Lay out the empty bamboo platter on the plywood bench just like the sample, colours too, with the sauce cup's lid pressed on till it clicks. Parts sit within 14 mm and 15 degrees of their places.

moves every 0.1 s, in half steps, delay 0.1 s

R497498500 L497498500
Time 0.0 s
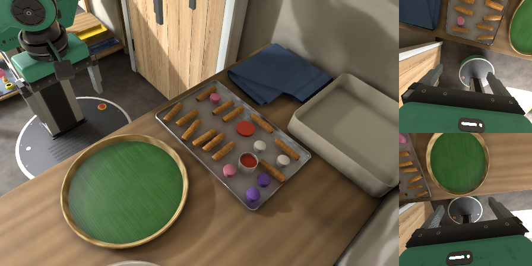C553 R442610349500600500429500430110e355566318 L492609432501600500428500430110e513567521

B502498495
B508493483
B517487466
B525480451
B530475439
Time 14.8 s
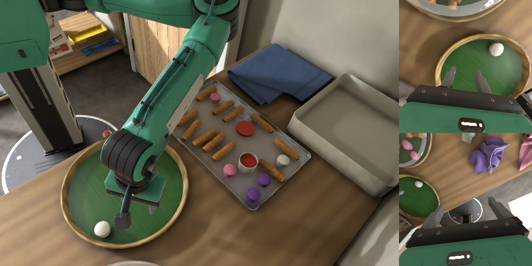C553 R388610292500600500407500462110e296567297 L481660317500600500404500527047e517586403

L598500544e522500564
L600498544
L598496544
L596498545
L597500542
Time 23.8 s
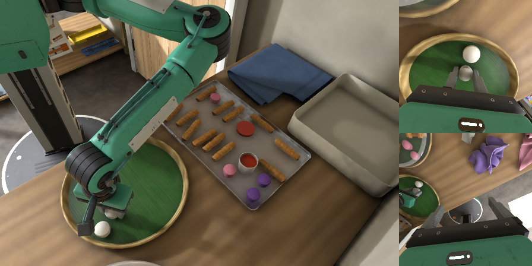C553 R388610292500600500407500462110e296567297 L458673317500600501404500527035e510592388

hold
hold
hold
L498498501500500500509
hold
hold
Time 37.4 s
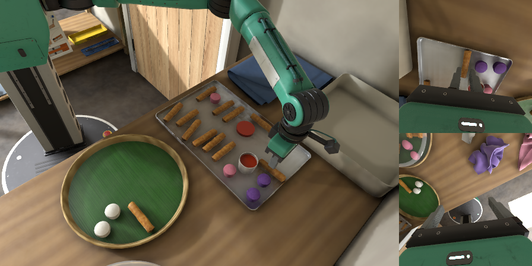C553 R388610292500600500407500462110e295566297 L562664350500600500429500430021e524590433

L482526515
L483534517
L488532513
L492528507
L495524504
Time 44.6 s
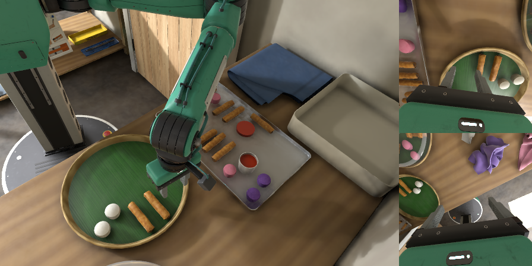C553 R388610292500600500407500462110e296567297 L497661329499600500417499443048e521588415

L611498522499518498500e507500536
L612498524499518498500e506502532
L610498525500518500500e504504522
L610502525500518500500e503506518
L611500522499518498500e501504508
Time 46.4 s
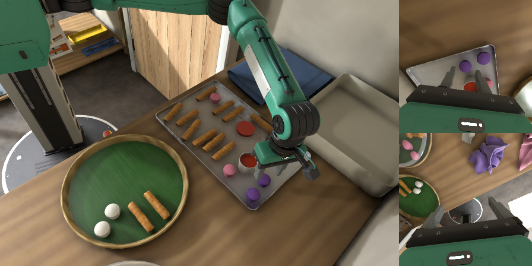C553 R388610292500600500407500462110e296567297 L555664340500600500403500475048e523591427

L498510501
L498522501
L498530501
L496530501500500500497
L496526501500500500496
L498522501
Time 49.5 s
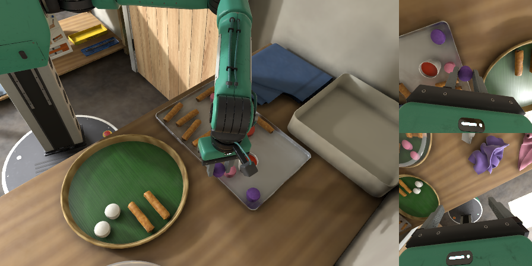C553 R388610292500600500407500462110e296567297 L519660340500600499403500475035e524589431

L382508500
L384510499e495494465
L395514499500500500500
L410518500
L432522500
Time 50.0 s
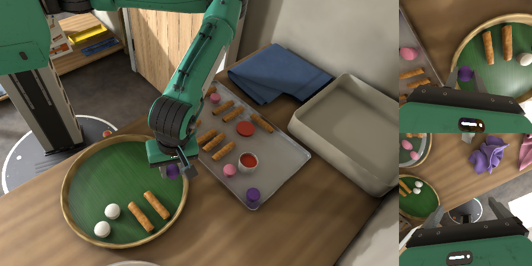C553 R388610292500600500407500462110e296568298 L490663339501600500403501475035e523588424

L453522501
L475514501
hold
hold
hold
hold
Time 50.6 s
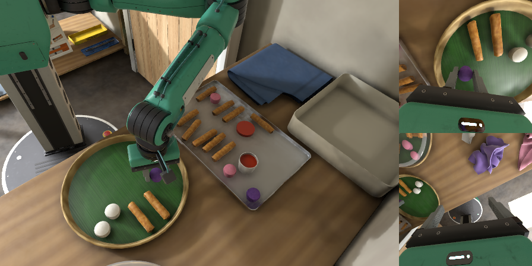C553 R388610292500600500407500462110e296567298 L482667339500600500403500475035e522590419

Re501494497 L496508501e499494492
L497520503
L497524503
L499524503
L498514501
L498510501
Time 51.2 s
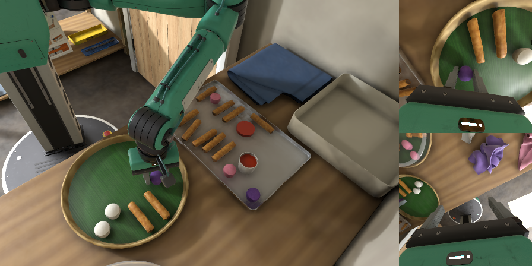C553 R388610292500600500407500462110e296566297 L482672339500600500403500475035e522591418

hold
hold
hold
L496498501500500500509
L496494501
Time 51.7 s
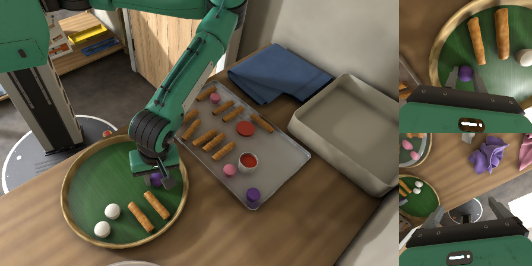C553 R388610292500600500407500462110e296566297 L482673339500600500403500475035e522591418

L498484501
L499470503
L504454511500498500500
L512446525500494500503
L529452553500492500500
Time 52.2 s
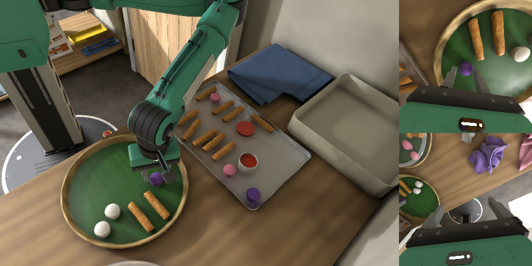C553 R388610292500600500407500462110e296566297 L483665341500600500404500473047e523589422

L544466582500492500500e511492598
L555480599500492500500e507500615
L556490603500492500500
L556498603502492499500
L556500603502492499500
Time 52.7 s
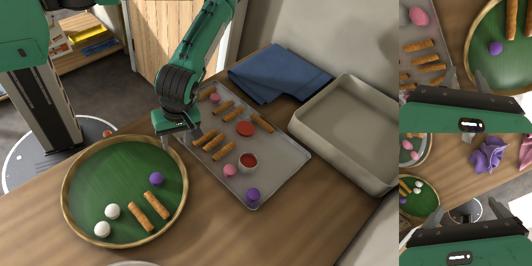C553 R388610292500600500407500462110e296566297 L495660362500600499406499467047e524589446

L555500601500492500500
L554500604500490500500
L554500604502490499500
L556500603502492499500e454524605
L556502603500492500500
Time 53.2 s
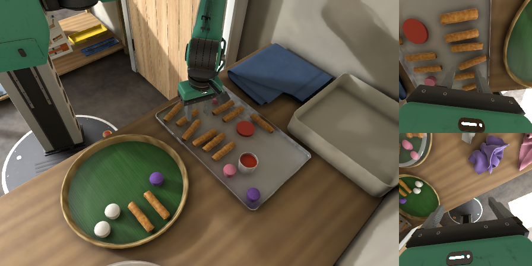C553 R388610292500600500407500462110e296566297 L510661389500600500409500460047e517594478

L555502601500492500500
L548504593502490499500
L542506583501492497500e454516560
L532508563501492497500
L523508545500494500500
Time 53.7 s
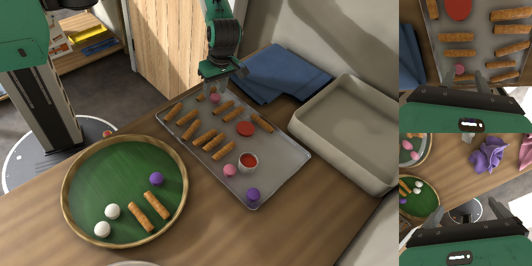C553 R388610292500600500407500462110e296566297 L524663414500600500412500452047e501600504

L511504524500496500500
hold
hold
L498498501
L498500501
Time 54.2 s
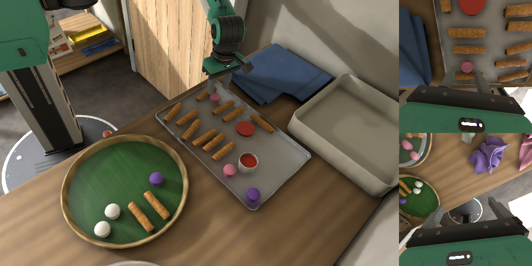C553 R388610292500600500407500462110e296566297 L525663417500600500413500451047e499601506

L496512500
L494524496
L494530496
L494530496500500500497
L495528498500500500496
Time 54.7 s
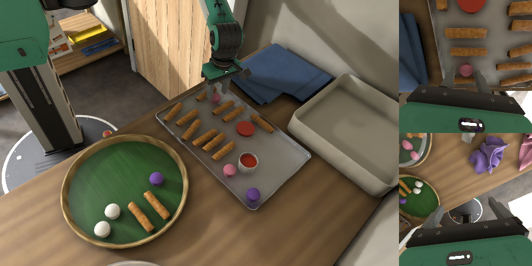C553 R388610292500600500407500462110e296566297 L525669416500600500413500451045e500600505

L496522501
L499516503500500500497
L498510501
L497502499499500498497
L498498501
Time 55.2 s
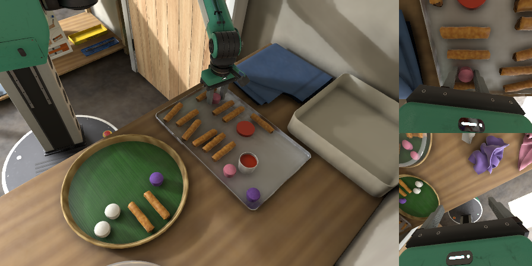C553 R388610292500600500407500462110e296566297 L524674416499600500413500451037e501599503

L498498501500500500497e500510500
Le502506499
hold
hold
hold
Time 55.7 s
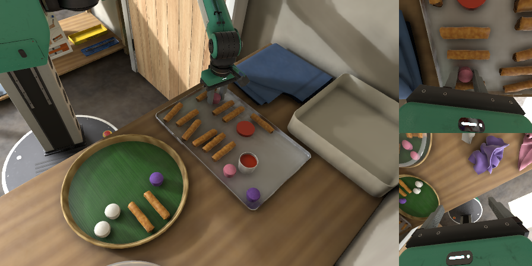C553 R388610292500600500407500462110e296567297 L524674416500600500413500451035e501600503

hold
L498484501
L496472500
L486458492
L474452482
L453458460
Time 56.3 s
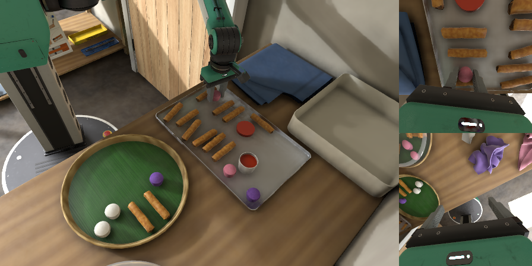C553 R388610292500600500407500462110e296567297 L523669415500600500413500451034e501600504

L430474439e535498452
L417486429
L414492426
L414498426500500500500
L413498424
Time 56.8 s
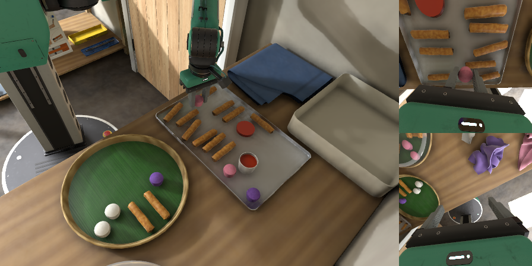C553 R388610292500600500407500462110e296567297 L505663398500600500413500451034e512596487

L412498424
L412498424
L414500426500500500500
L414502426e528478363
L413502424e522472361
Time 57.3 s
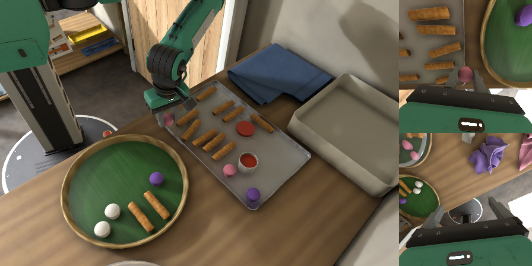C553 R388610292500600500407500462110e296566297 L485664380500600500413500451034e521593463

L413500424
L412502426
L413506428
L421508433e479494371
L431508441
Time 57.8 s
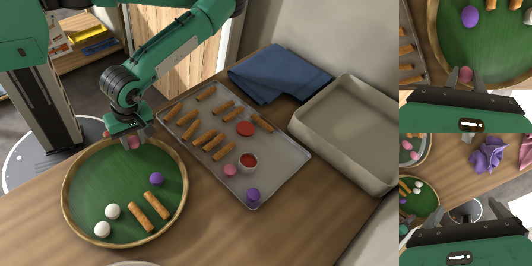C553 R388610292500600500407500462110e296566297 L461665359500600501413500451034e522588420

L447510456
L463510469
L482508486
L492502497
hold
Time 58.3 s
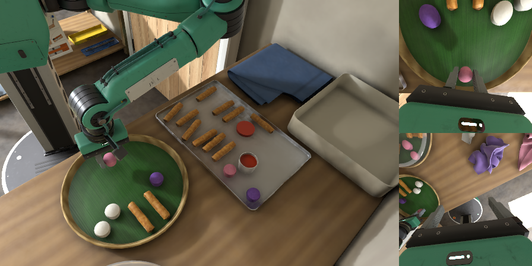C553 R388610292500600500407500462110e296567297 L451668350500600501413500451034e519589407

hold
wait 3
L501500502
hold
hold
hold
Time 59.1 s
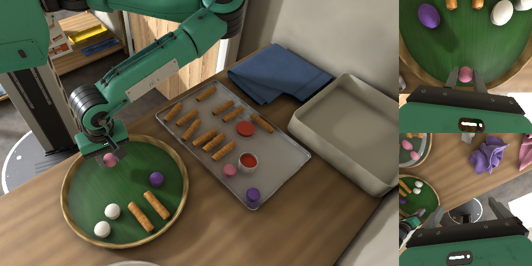C553 R388610292500600500407500462110e296567297 L451668350500600500413500451034e519589408

L496504501
L496510500
L496518501
L498520501
L499516503
L498510501
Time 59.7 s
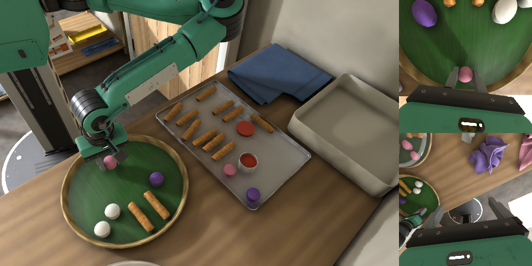C553 R388610292500600500407500462110e296567297 L450672350500600500413500451034e519591407

L498504501
hold
hold
L499498503500500500509
hold
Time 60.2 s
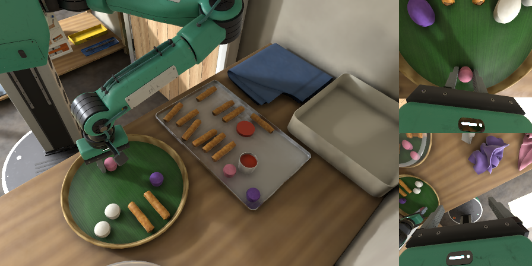C553 R388610292500600500407500462110e296567297 L450673350500600500413500451036e518592406

L498496501
hold
L500496500
L501486502
L501472504499502498500
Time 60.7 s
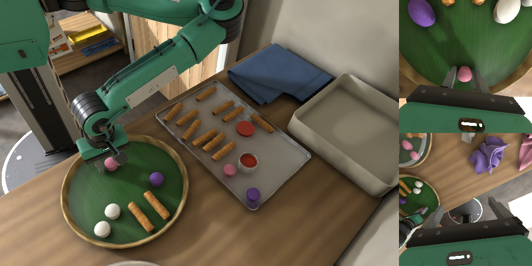C553 R388610292500600500407500462110e296567297 L451672349500600500413500451043e519591407

L506456511499510498500e502476512
L515450522500520500497e511472534
L538456543501530502500e517480568
L560470567500536500500e526494608
L573482581500538500497e523504630
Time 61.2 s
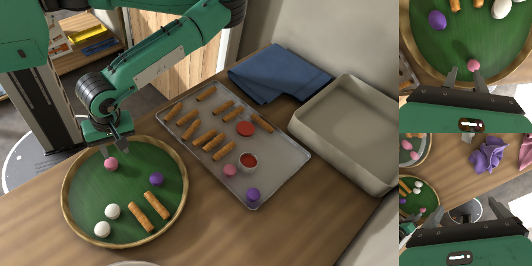C553 R388610292500600500407500462110e296567297 L458662358500600500405500469040e522586422

L577490584500540500500
L575498585502540499497
L575500585502540499500
L576500582500538500497
L577498584500538500500
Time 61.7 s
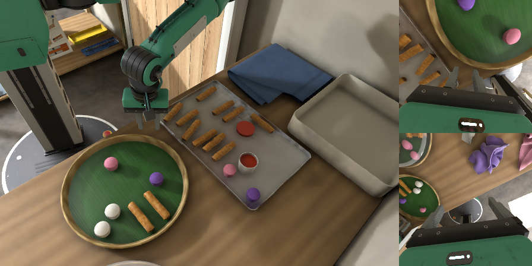C553 R388610292500600500407500462110e296566297 L476661377500600500400500501031e524590452

L575498585499540498497e460530633
L575500585501540497500e451532625
L574500583502540499500e447534614
L574500583500540500500e441526604
L575502585500538500500e438520596
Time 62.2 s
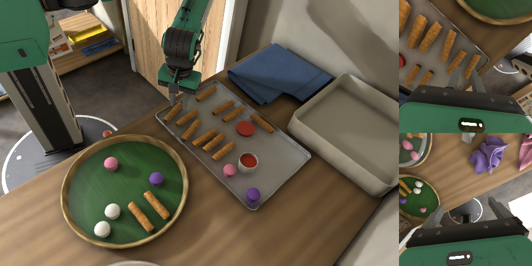C553 R388610292500600500407500462110e296566297 L498662401499600500408499539028e509599493

L574502583499538498500e440518578
L569504575499540498500e448514560
L561506565501540497500
L547506551501534497500
L531506537499526498500
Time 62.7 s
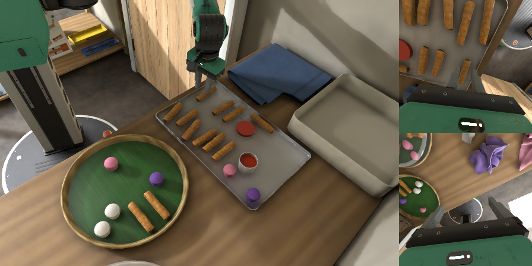C553 R388610292500600500407500462110e296566297 L515663420500600500426500567028e495602510

L516502520500516500500
hold
L498498501
L498498501
L498500501
L498512501
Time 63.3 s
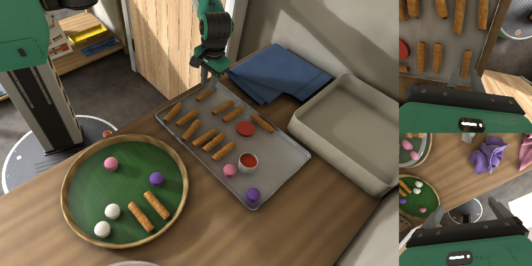C553 R388610292500600500407500462110e296566297 L517664422500600500431500572028e494601511

L496524500e504502499
L494530500499502498500e503504497
L496532501e504502494
L497528503e504500494
L498522501500500500497
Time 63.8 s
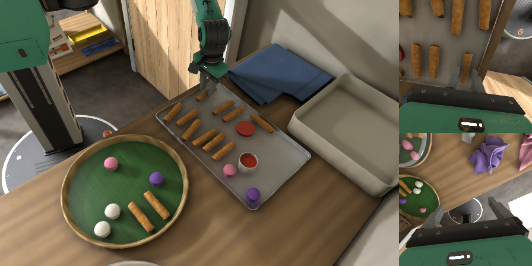C553 R388610292500600500407500462110e296567297 L517670422500600500432500573028e494602511

L498516501
L498510501
L496504501500500500497
hold
L498498501500500500497
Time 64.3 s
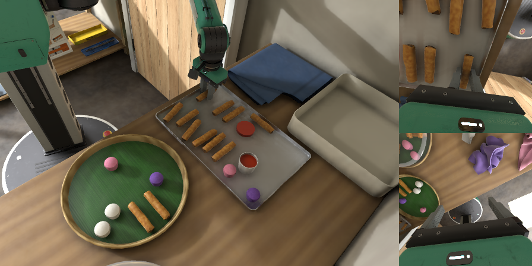C553 R388610292500600500407500462110e296567297 L517675422500600500432500573023e495601510

hold
L498498501500500500497
hold
hold
hold
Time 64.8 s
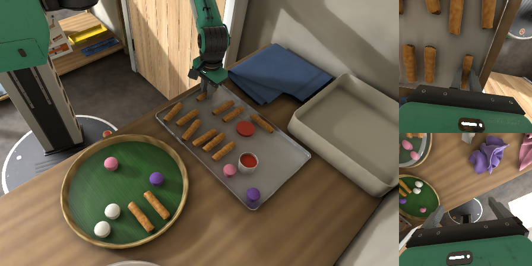C553 R388610292500600500407500462110e296567297 L517675422500600500432500573018e495601510

hold
L498486501
L496470500500502500500
L486456490500506500500
L473450474500508500500
L453456449500512500500e533500464
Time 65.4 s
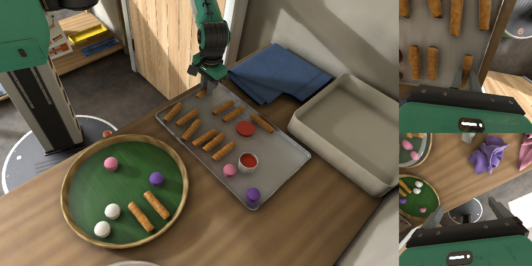C553 R388610292500600500407500462110e296567297 L515668420500600500434500575017e496601509

L435468430500514500500e550498440
L424482418500514500500e563490423
L419492415500514500500
L418496413500514500500
L419498415500514500500
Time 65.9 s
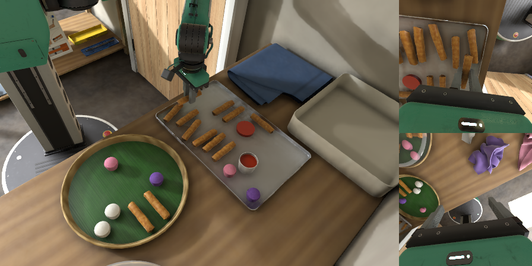C553 R388610292500600500407500462110e296567297 L498663401500600500443500582017e511597489

L419498415500514500500
L418498413500514500500
L418498413498516501500e539474353
L418500413498516501500e528472348
L419498415498514501500e514472345
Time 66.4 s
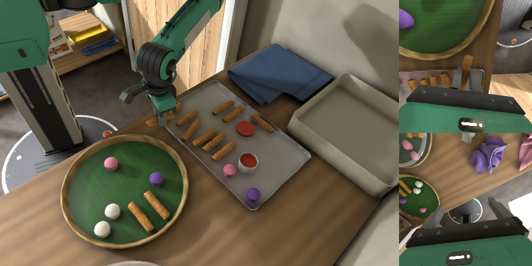C553 R388610292500600500407500462110e296566297 L479663381501600501453500589017e522592461

L419500415500514500500
L420498413498514501500
L418500413498514501500
L419500415498514501500
L420502417500514500500
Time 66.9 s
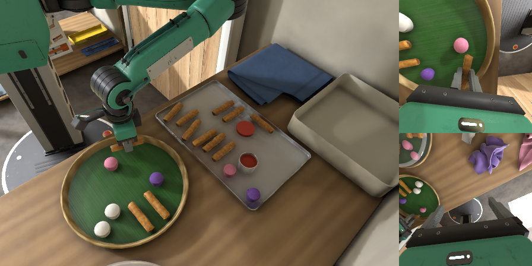C553 R388610292500600500407500462110e296567297 L459664358501600500465500594017e522587421

L426504423500514500500e457496380
L434504433498514501500e459498402
L449506449498514501500e467502429
L465506464498510501500e475504452
L482504481498506501500
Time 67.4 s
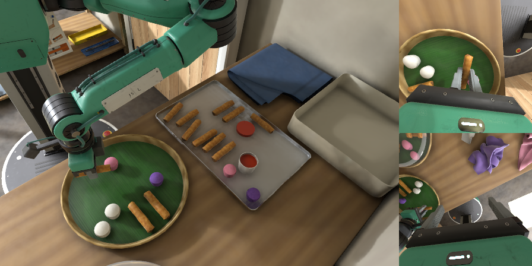C553 R388610292500600500407500462110e296566297 L441666338501600501479500598017e511586390

L493500494
hold
hold
L498514501
L497532499
